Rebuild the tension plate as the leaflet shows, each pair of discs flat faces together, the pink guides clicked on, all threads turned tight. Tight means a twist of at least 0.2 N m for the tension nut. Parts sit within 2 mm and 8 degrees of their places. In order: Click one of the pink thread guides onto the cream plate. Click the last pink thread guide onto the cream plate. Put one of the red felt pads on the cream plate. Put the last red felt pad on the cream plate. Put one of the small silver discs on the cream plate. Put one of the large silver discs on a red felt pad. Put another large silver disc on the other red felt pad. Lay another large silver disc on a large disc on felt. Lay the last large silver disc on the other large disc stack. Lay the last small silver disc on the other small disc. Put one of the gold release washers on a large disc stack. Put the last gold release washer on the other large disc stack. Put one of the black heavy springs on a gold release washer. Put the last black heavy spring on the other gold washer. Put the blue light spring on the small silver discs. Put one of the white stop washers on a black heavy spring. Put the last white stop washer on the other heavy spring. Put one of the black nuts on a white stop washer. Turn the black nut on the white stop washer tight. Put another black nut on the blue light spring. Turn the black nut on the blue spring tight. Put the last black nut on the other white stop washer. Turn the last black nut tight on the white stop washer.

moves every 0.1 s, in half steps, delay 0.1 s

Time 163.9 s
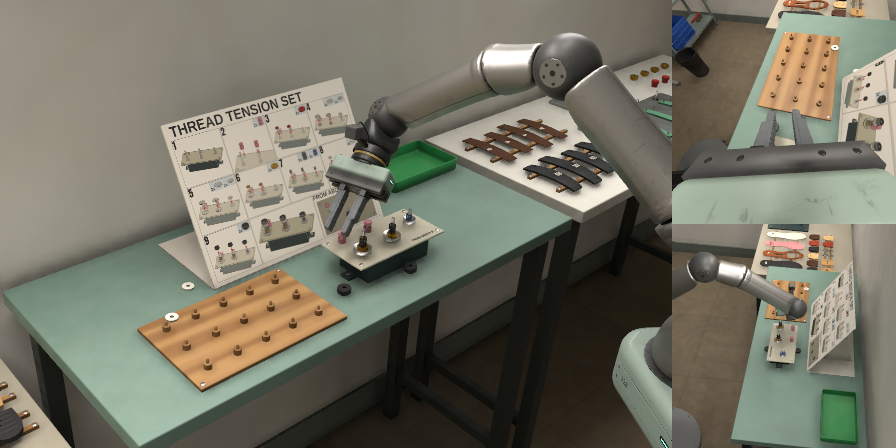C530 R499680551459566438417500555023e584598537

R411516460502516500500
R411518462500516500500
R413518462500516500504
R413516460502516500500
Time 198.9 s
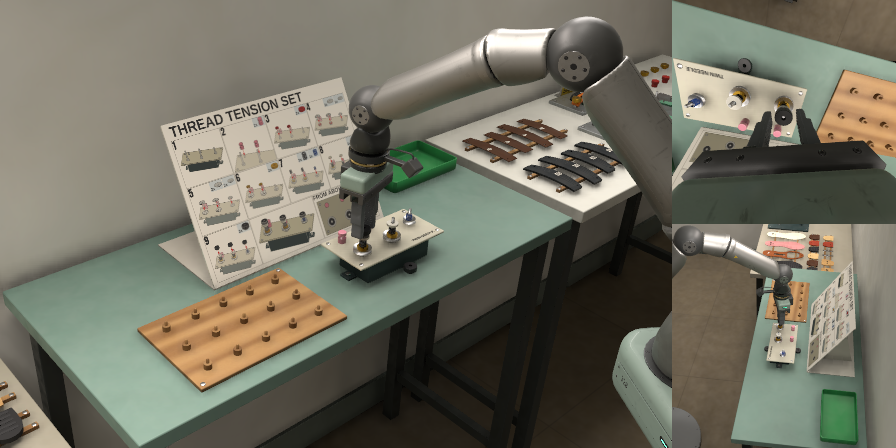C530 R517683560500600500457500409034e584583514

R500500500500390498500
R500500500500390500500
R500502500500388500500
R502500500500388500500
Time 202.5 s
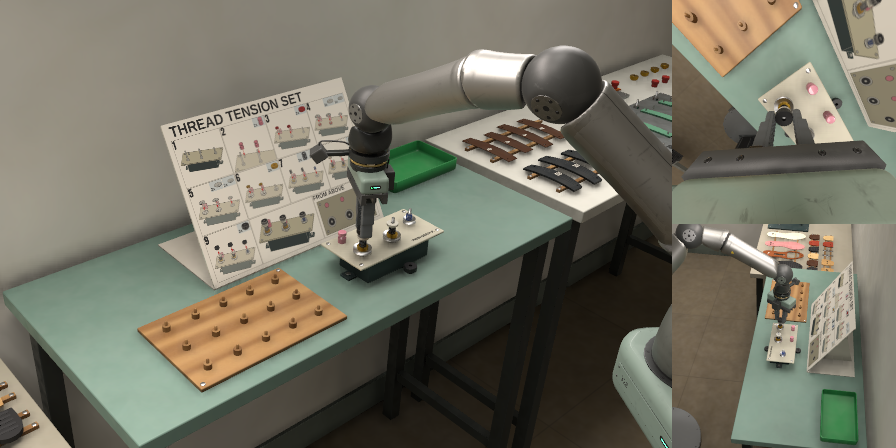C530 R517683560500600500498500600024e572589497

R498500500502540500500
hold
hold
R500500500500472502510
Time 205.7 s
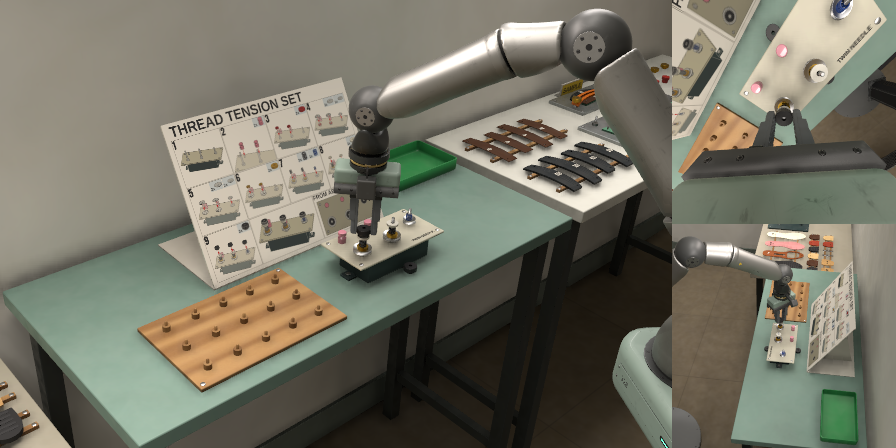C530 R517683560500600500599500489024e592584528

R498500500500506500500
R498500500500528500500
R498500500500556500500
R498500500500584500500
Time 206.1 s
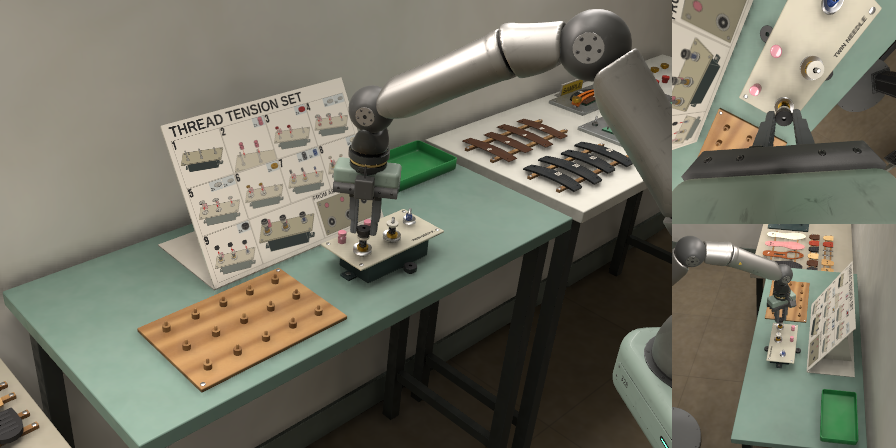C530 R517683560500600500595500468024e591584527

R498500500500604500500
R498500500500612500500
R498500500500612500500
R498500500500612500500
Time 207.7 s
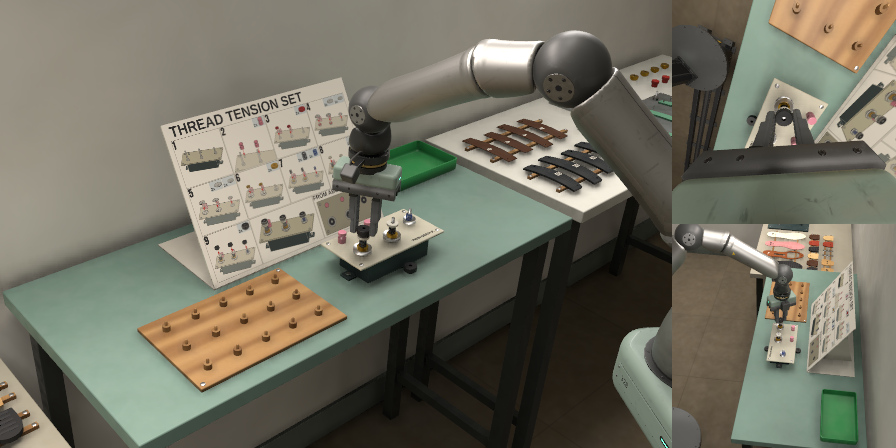C530 R517683560500600500414500552024e576586504

R498500500500612500500
R498500500500612500500
R498500500500608500500
R498500500502592500500
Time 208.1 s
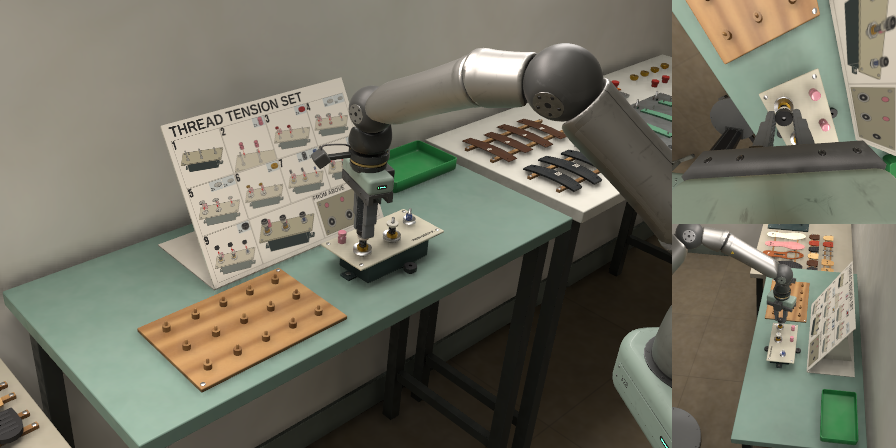C530 R517683560500600500481500598024e572589498

R498500500502572500500
R498500500500540500500
R498500500500514500500
hold
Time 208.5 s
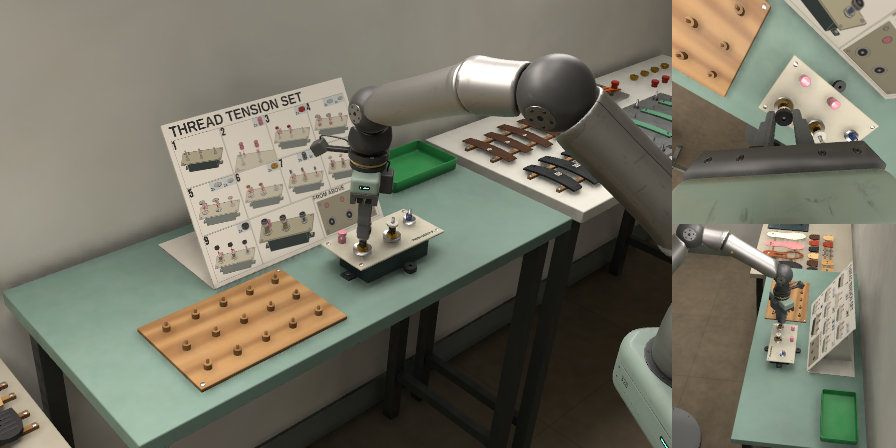C530 R517683560500600500515500599024e571591496

hold
R498500500500472500510
R498500500500440500500
R500500500500414500500
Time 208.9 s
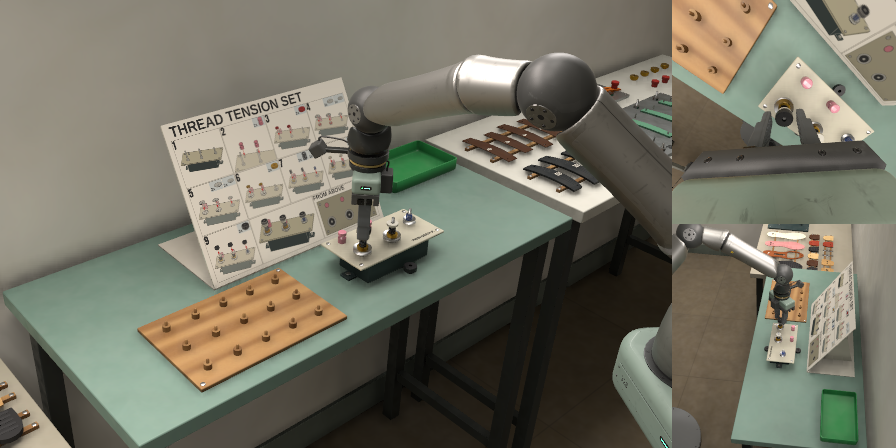C530 R516683560500600500494500600034e571590497

R502500500500398500500
R502500500500392500500
R500500500500390500500
R500500500500390500500
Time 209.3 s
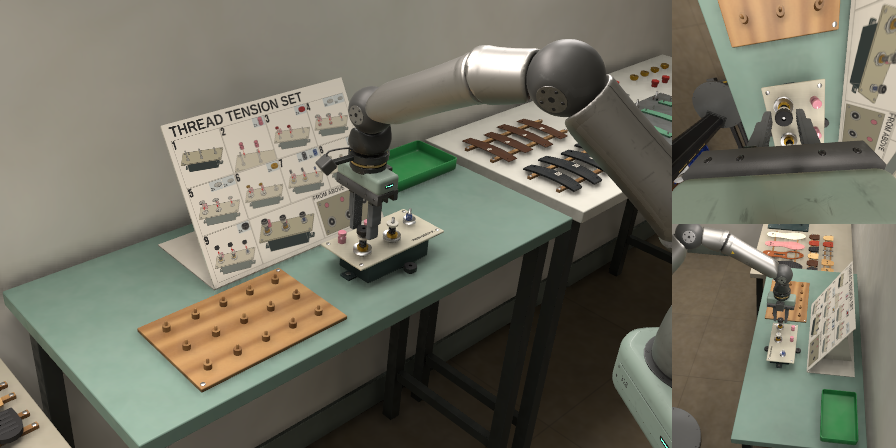C530 R517683560500600500431500573034e575587501

R500500500498390500500
R500500500498390500500
R500500502500390500500
R500500500500390500500
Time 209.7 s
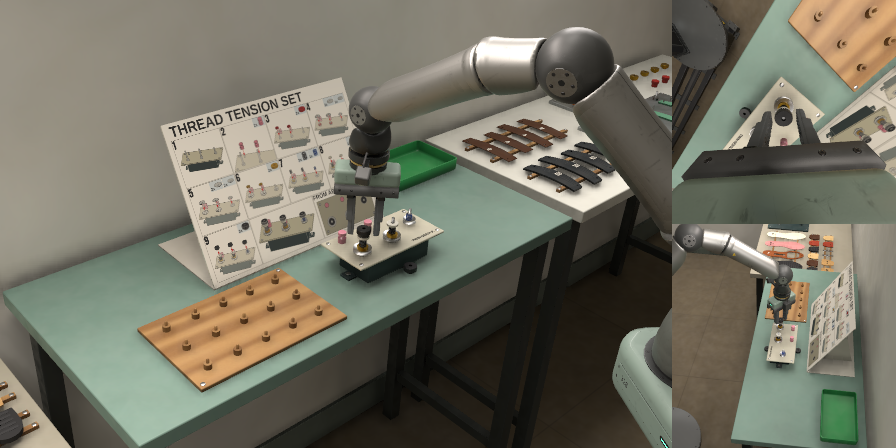C530 R517683560500600500401500486034e580585509

R500500500500390500500
R500500500500390500500
R500500500500390500500
R500500500500390500500
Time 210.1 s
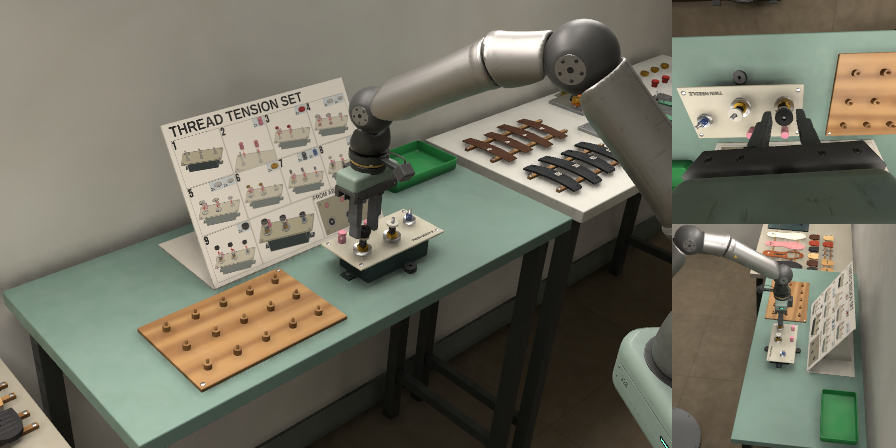C530 R517683560500600500444500417034e583584514

R500500500500390500500
R500500498500390500500
R500500500500390500500
R500500500500390500500
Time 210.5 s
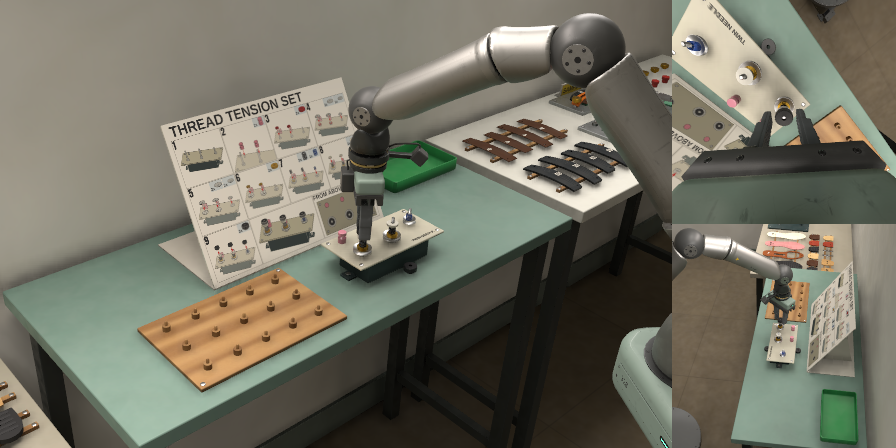C530 R517683560500600500525500403034e587583520

R500500500500390500500
R500500500500390500500
R500500500500394500500
R500500500500408500500
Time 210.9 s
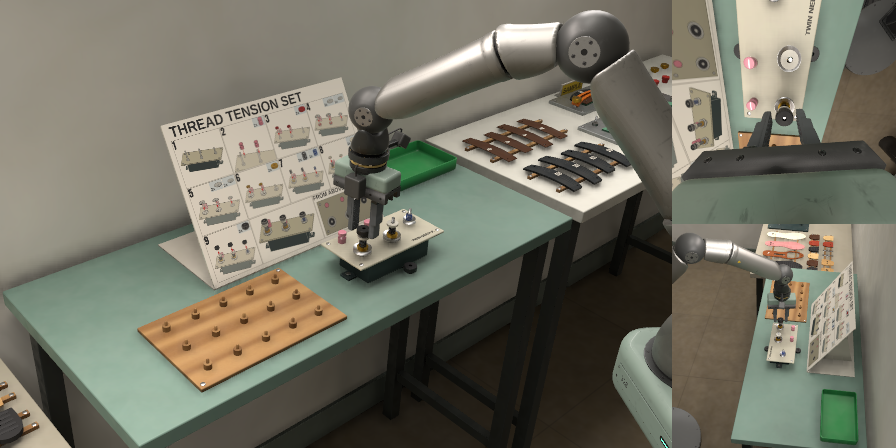C530 R517683560500600500589500453034e590584526

R500500500500430500484
R500500500500462500500
R500500500500488500500
hold
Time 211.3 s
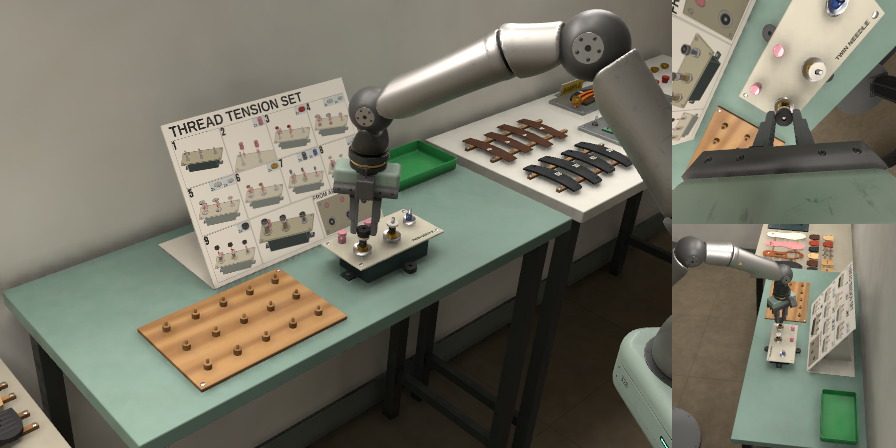C530 R517683560500600500599500485024e591584528

R498500500500504500500
R498500500500528500500
R498500500500558500500
R498500500500584500500
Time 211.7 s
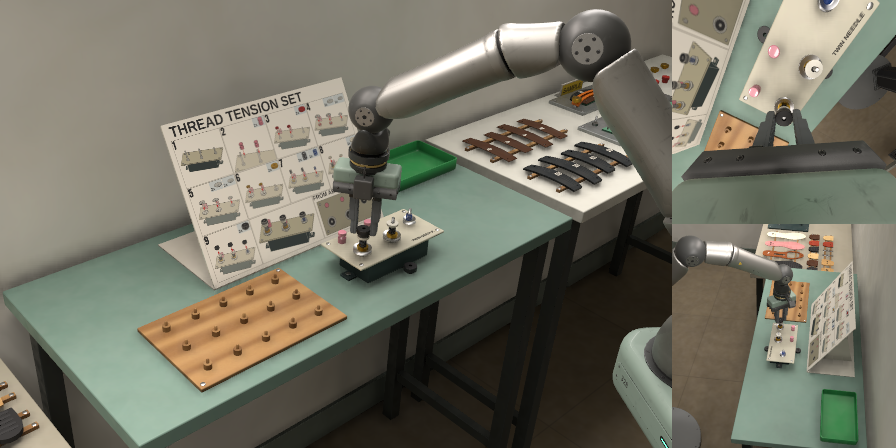C530 R517683560500600500594500465024e590584526

R498500500500602500500
R498500500500610500500e490498480
R498500500500612500500
R498500500500612500500
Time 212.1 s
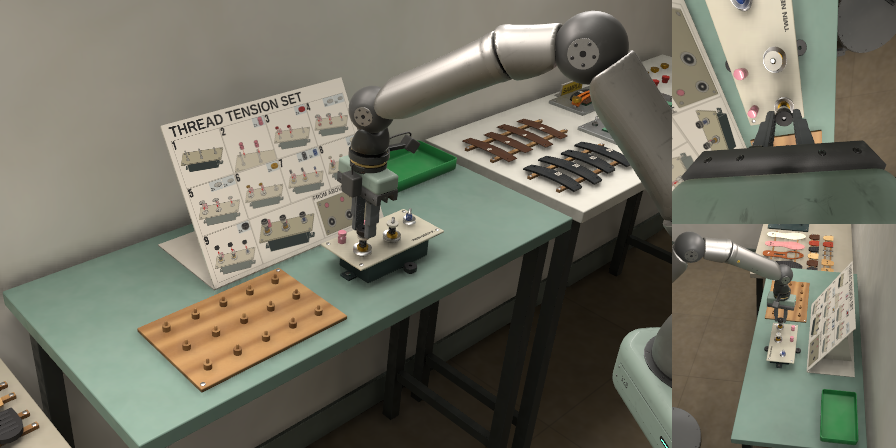C530 R517683560500600500550500413024e588584523

R498500500500614500500
R498500500500614500500
R498500500502612500500
R498500500502612500500
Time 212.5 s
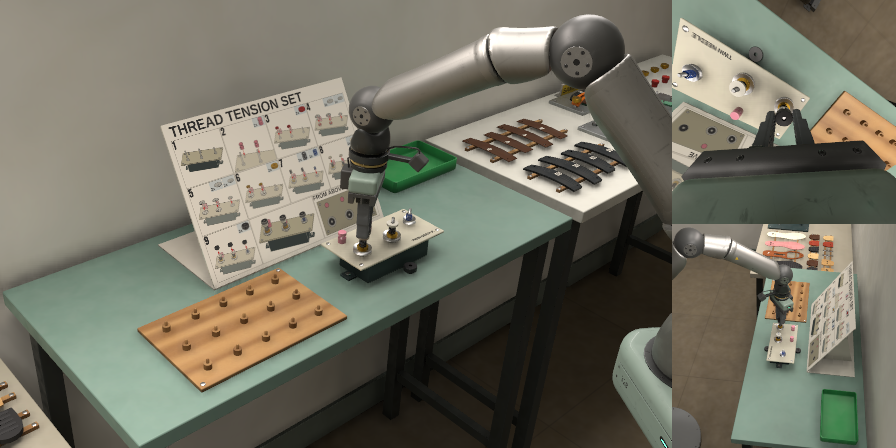C530 R517683560500600500458500409024e584584516

R498500500500612500500
R498500500500612500500
R498500500502612500500
R498500500502614500500
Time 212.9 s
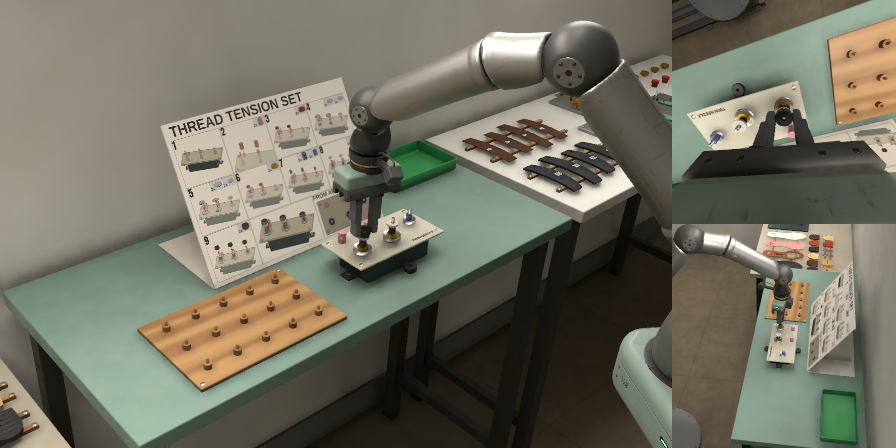C530 R517683560500600500404500471024e581584510

R498500500500612500500
R498500500500612500500
R498500500500612500500
R498500500500610500500
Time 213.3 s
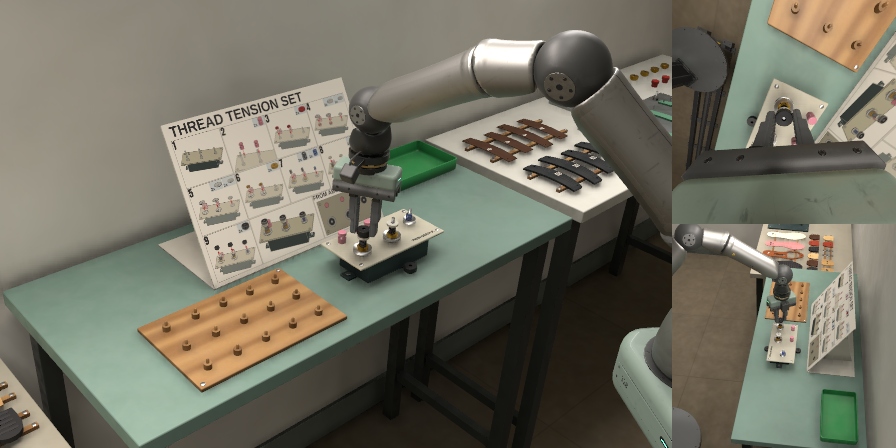C530 R517683560500600500415500553024e577586504

R498500500500610500500
R500500500500612500500
R500500500500608500500
R500500500500590500500
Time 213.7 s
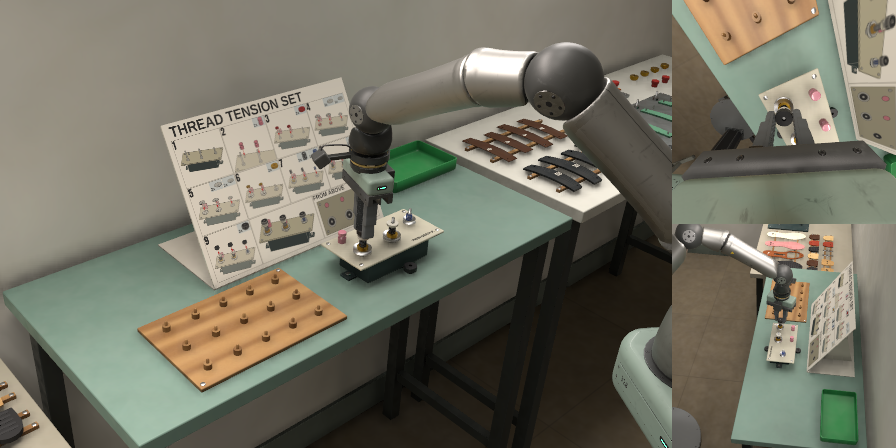C530 R517683560500600500473500596024e574588500

R500500500500570500500
R500500500500540500500
hold
R500500500500502500500
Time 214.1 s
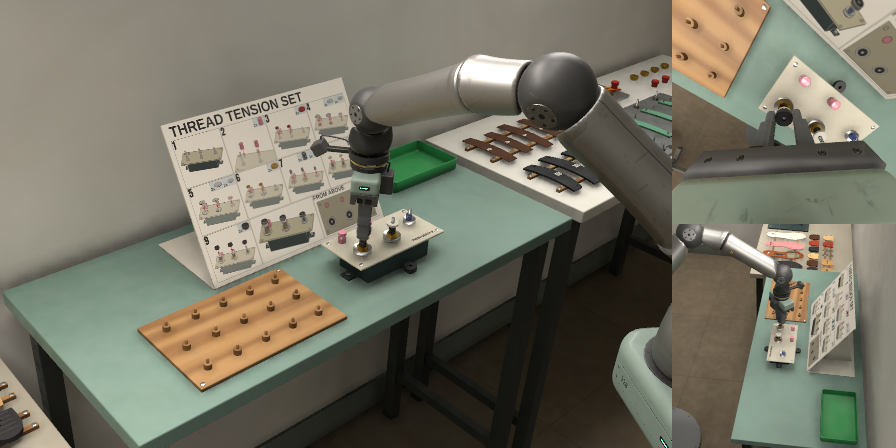C530 R517683560500600500515500599024e571590496

hold
hold
R500500500500470500510
R500500500500438500500
R500500502500414500500
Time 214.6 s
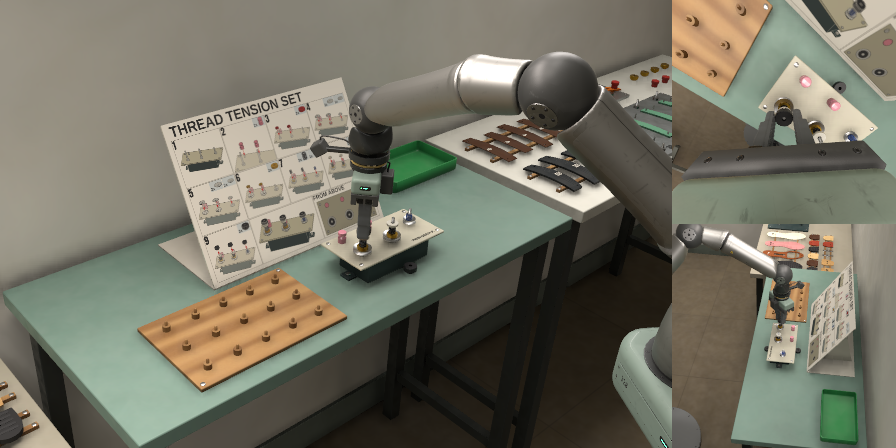C530 R517683560500600500500500600034e572589498

R498500500500396500500
R500500500500388500500
R500500500500386500500
R500500500500386500500
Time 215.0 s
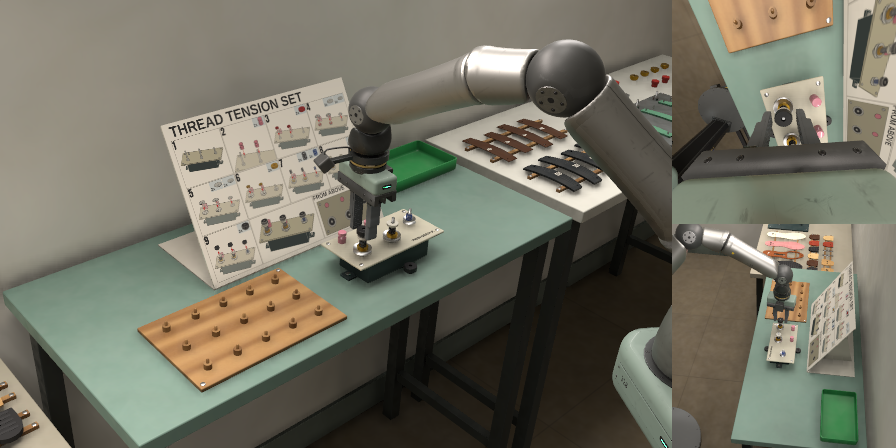C530 R517684560500600500429500570034e576587504

R500500500500388500500
R502500500500388500500
R500500500500386500500
R500500500500386500500
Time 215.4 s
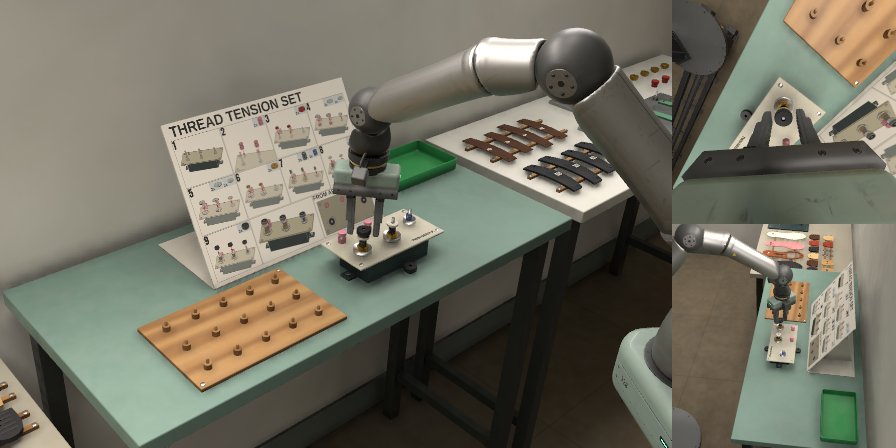C530 R517683560500600500400500492034e580585509

R500500500500386500500
R500500500500388500500
R500500500500388500500
R500500500500386500500
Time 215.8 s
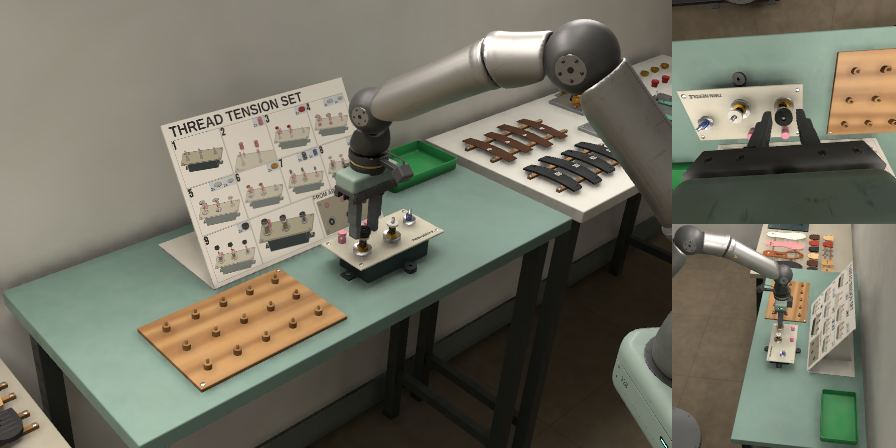C530 R517684560500600500442500419034e584584515

R500498502500386500500
R500500500500386500500
R500500500500388500500
R500500500500388500500
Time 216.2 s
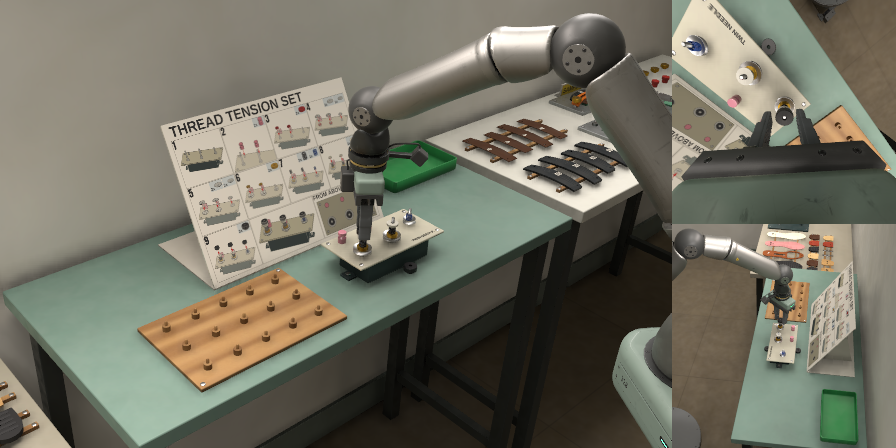C530 R517683560500600500525500403034e587584521

R500500500500386500500
R500500500500386500500
R500500500500390500500
R500500500500406500500
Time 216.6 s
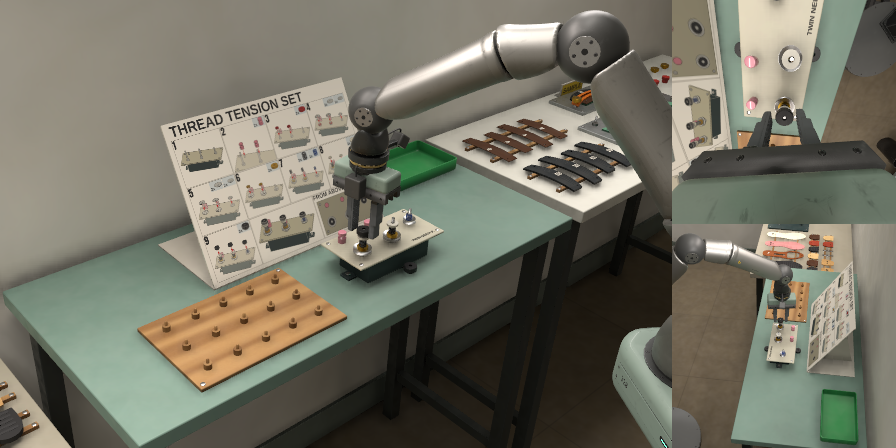C530 R517683560500600500590500456034e591584527

R500500500500428500482
R500502500500460500500
hold
hold
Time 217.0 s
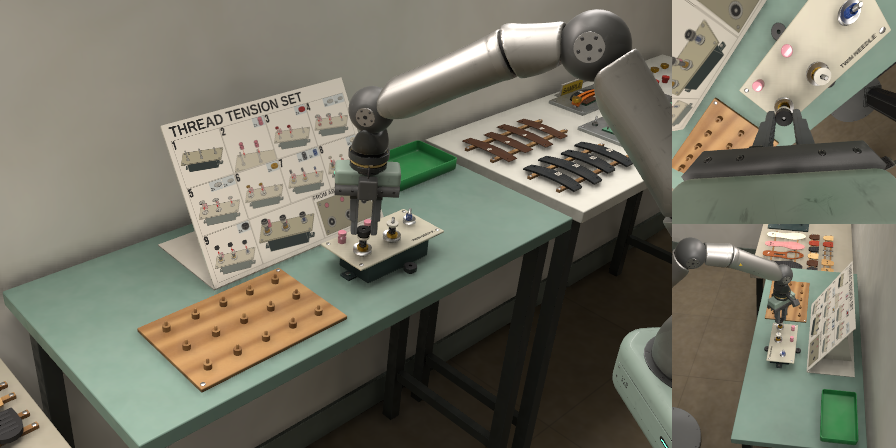C530 R517683560500600500600500500024e592585529

R498502500500506500500
R498502500500528500500
R498502500500556500500
R498502500500582500500
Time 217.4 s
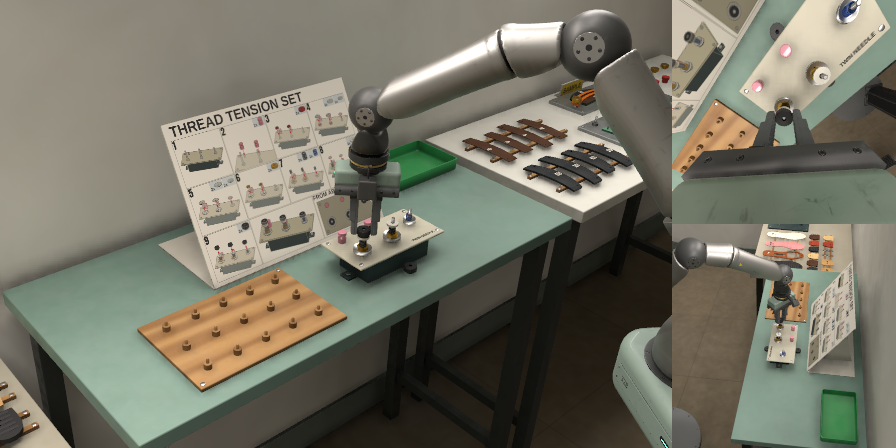C530 R517683560500600500599500485024e591585528

R498502500500600500500
R498502500500608500500
R498502500502610500500
R498502500502612500500
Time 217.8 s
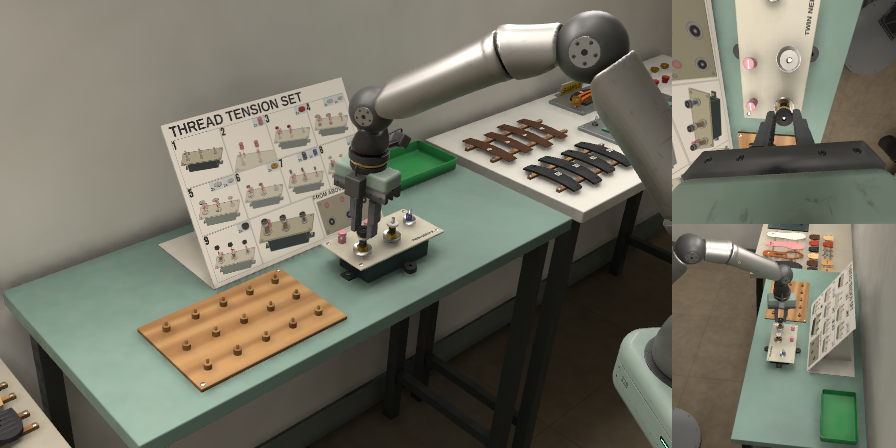C530 R517683560500600500563500422024e588584522

R498502500500612500500
R498502500500610502500
R498502500500610502500
R498502500500610500500
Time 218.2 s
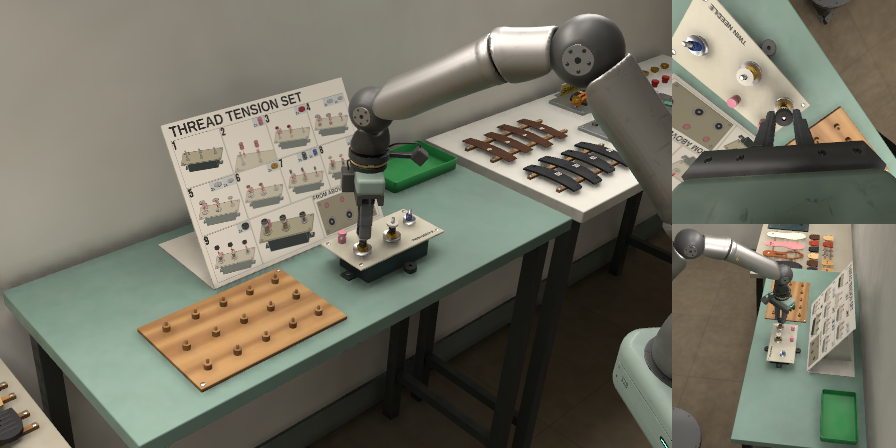C530 R517683560500600500485500401024e585584517

R498502500500606500500
R498502500502592500500
R498502500502572500500
R498502500500540500500
